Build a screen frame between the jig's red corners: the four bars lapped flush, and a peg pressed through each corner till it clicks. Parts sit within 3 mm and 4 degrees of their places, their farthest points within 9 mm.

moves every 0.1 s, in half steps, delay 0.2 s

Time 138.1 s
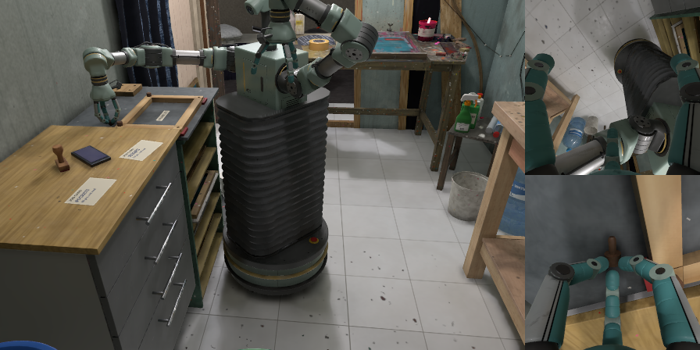C531 R337663636501600499553499415011t500486646i513510647m491505644e375616695 L506597569500600500401500516142t500582647i571459647m429459647e565576566

R497500506t500502500i495493497
hold
hold
R500500504t500502499i496495498
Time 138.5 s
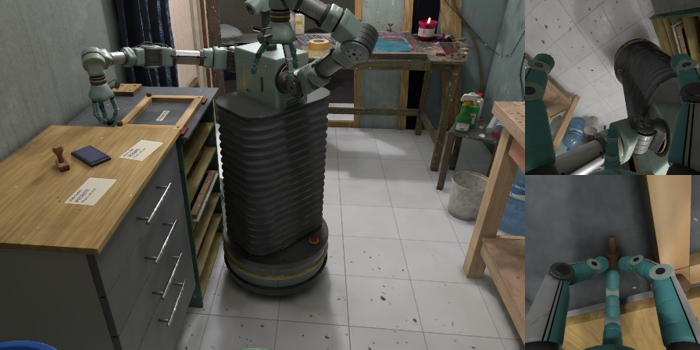C531 R336663637501600499554499416011t500486646i513510647m491505644e375616695 L506597569500600500401500516142t500582647i571459647m429459647e565576566

R501498502498500501500t500501499i499498499
Rt500499500i501500500
Rt500498500i502501500m498501500
Rt500497500i503502500m497502500
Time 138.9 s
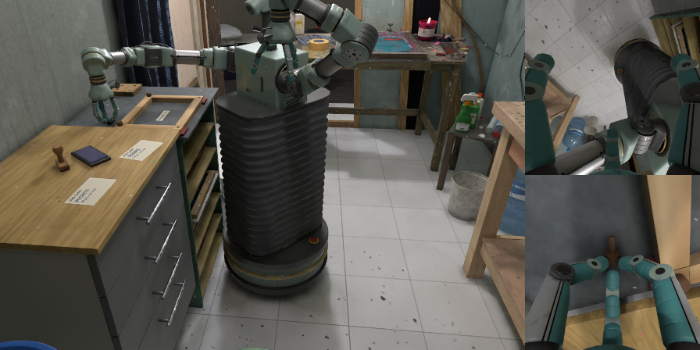C531 R336663637500600499553499415011t500485646i513510647m491505644e375616695 L506597569500600500401500516142t500582647i571459647m429459647e565576566

Rt500495500i504502500m495503500
Rt500493500i506503500m492505501
Ri505501500m492504502
Rm494504502
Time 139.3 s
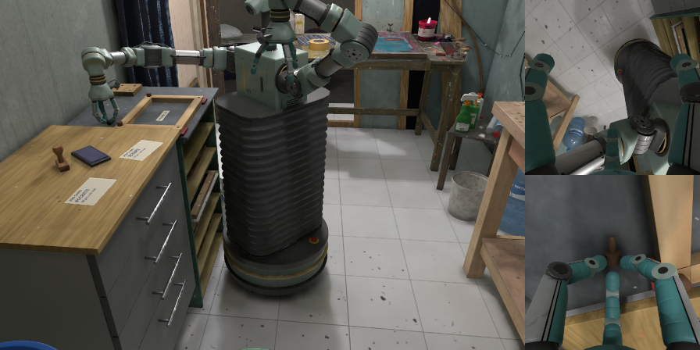C531 R336663637500600499553499415018t500482646i516511647m488507644e374616696 L505597569500600500401500516142t500582647i571459647m429459647e565576566

R504498503m496502501
R504504503500496500500m498501501
R505512502501492502500
R504514503
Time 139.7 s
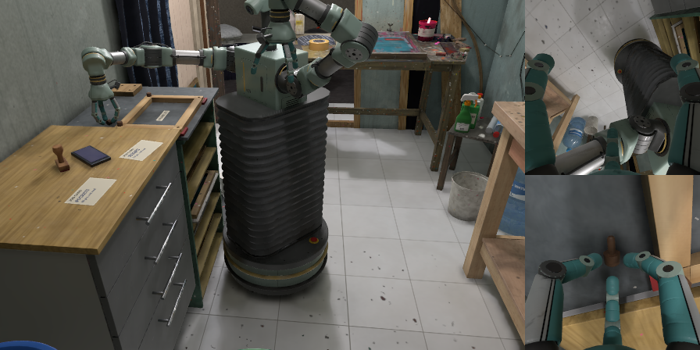C531 R336663637500600499553499416030t500477646i520512647m481511646e374616696 L506597569500600500401500516142t500582647i571459647m429459647e565576566

R501510502
R501504502500498500500
hold
hold
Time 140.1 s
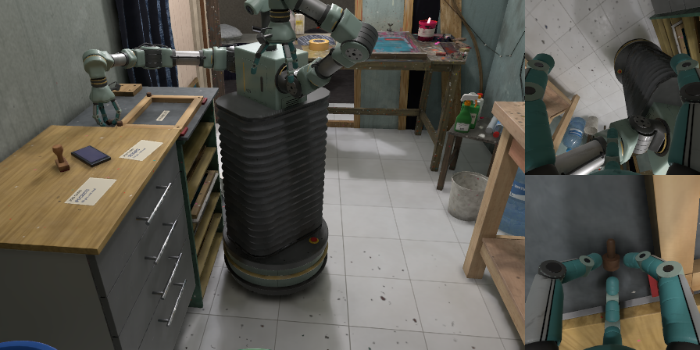C531 R336665637500600499556500417031t500477646i521512647m480512647e374617696 L506597569500600500401500516142t500582647i571459647m429459647e565576566

Rt500503500i496498500m504498500
Rt500504500i496497500
Ri496497500m505497500
Rt500504501i495497500m505497500
